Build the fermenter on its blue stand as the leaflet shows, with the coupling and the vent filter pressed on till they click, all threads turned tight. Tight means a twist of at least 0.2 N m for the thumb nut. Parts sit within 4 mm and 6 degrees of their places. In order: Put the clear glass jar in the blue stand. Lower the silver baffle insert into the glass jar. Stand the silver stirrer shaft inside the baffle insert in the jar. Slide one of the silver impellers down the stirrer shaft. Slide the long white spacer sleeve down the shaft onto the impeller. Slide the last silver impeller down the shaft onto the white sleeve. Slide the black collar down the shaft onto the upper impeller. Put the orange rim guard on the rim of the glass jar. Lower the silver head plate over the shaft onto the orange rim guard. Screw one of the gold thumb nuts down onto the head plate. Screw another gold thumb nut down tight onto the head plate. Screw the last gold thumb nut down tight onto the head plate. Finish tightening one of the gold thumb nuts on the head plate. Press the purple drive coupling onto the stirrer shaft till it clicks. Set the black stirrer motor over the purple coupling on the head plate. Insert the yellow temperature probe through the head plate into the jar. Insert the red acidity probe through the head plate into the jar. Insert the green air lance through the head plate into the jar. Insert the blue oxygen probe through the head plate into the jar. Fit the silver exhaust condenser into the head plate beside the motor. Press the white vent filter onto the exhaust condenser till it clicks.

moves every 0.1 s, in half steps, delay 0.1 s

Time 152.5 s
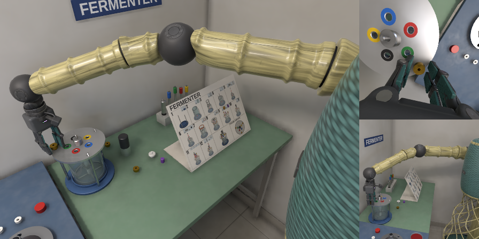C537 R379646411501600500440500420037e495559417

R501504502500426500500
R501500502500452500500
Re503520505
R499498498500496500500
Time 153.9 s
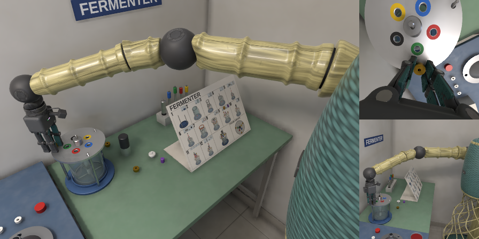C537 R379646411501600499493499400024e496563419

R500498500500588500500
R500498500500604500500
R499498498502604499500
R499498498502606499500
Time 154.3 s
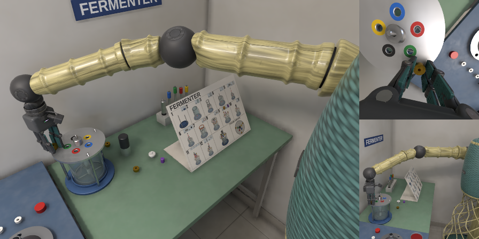C537 R379646412501600499445500416024e495561418

R499498498503606501500
R498498496503606501500
R498498496500606500500e496492493
R496498497500606500500
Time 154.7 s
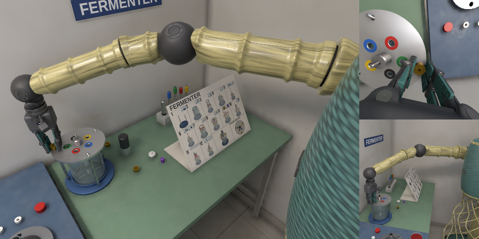C537 R379646412501600500404501470024e495558417

R496498497500606500500
R496498496501604502500e496490493
R494496496501604502500
R494496496501606502500
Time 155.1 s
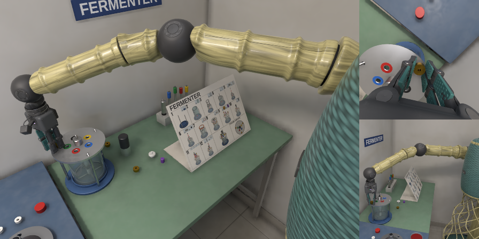C537 R380646412501600500417501555023e494556416

R492496497501608502500e495494489
R492496497501606502500
R493496499502606504500
R496496500501606502500
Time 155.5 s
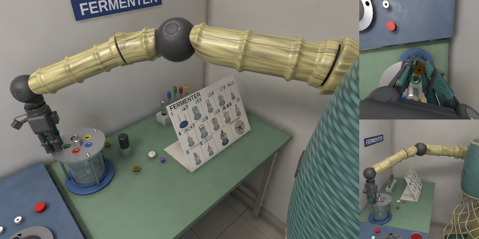C537 R380647411502600499471501596023e494554414

R495496498501606502500e498492492
R495496498501606502500
R495496498503606501500
R496496500503606501500
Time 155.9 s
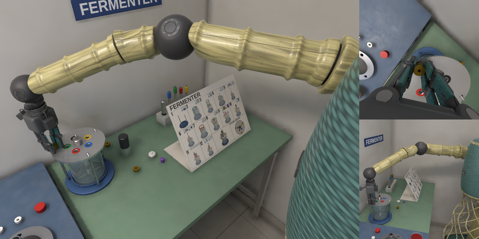C537 R379647411501600499556500583022e493552412

R495496498503606501500
R496496500503604501500e495490487
R496496500503606501500
R496494500503606501500
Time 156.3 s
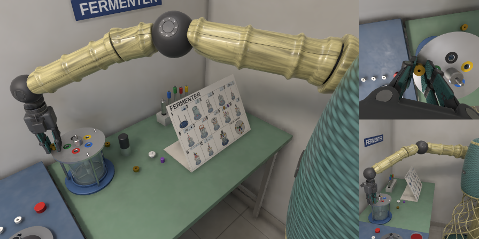C537 R379647411501600499598499519022e492550409

R496494500503606501500e495490485
R495494498503606501500
R496494500501606502500
R496494500501606502500
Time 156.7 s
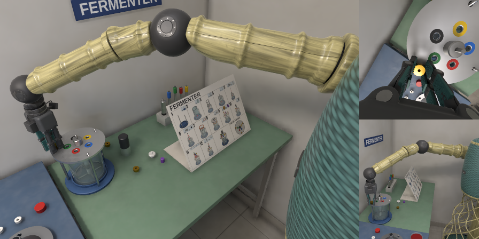C537 R379647411501600499582498443022e491547406

R496494500503592501500
R495494498503570501515
R495494498501544502500
hold
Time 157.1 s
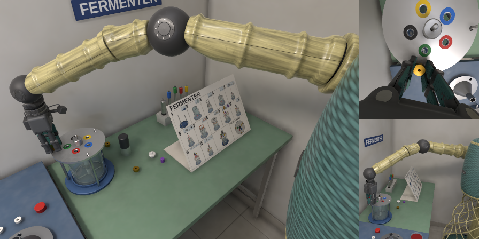C537 R379647411501600499529499404029e490546402

hold
hold
R500500500500472500500
R500500500500426500500
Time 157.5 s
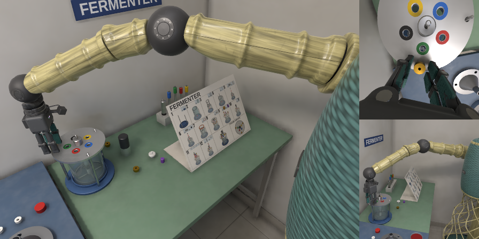C537 R379646411501600499521499402037e490545402

R500500500500400500500
R501500502500392500500e505510520
R503500501500394500500
R502500499500394500500
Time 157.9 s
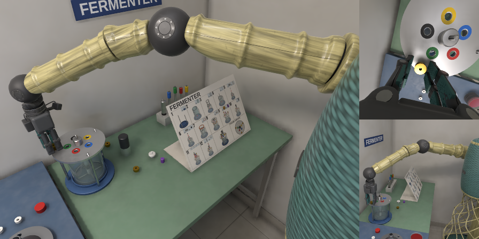C537 R379646411501600500576499435037e491547404

R500500500500394500500
R500500500499394498500e504518516
R500500500499394498500
R500500500500394500500
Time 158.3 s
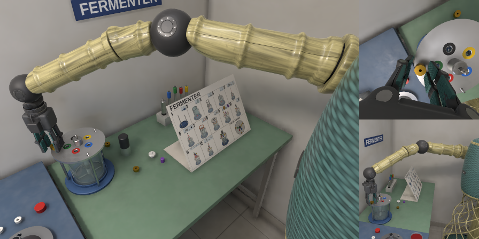C537 R379646411501600499600499508037e492549408

R502500499500396500500
R502500499500396500500e505510515
R500500500500396500500
R501500502500394500500
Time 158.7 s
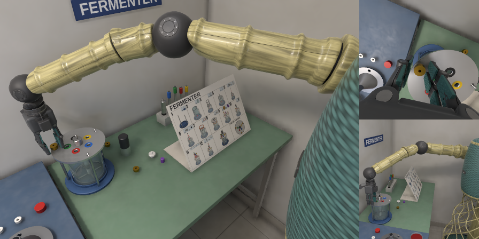C537 R379646411501600500564500576037e493551410

R500500500500394500500e504512513
R499498498500394500500
R500500500499394498500
R500500500499394498500
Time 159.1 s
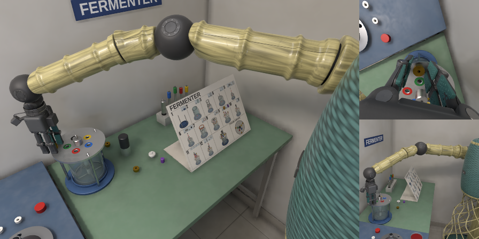C537 R379646411500600500501500600037e493553413

R502502499500394500500e504510512
R500498500500394500500
R500498500500394500500
R499500498500396500500e502512508
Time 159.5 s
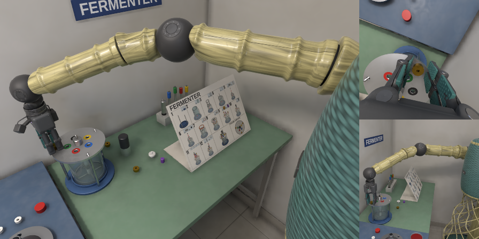C537 R379646412501600500423501563037e494555414

R502502499500396500500
R502502499500394500500
R500500500500394500500e504512509
R500498500499396498500
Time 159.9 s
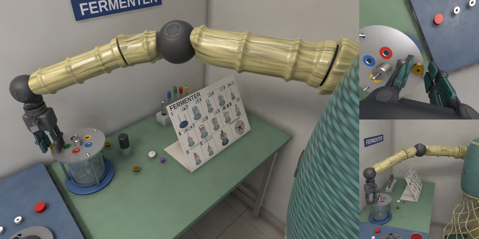C537 R379646411501600500401501490037e495557416

R500498500499396498500
R499500498498394501500
R502502499498394501500
R502500499500402500500
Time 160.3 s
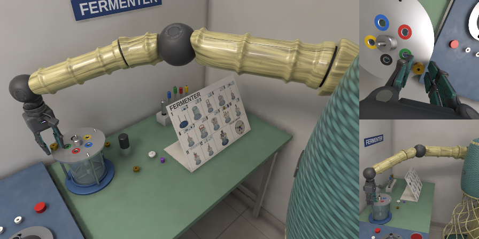C537 R379646411501600499437500423037e495559417

R500500500500422500500
R499500498500446500500
R500500500500474500500
Re508546516
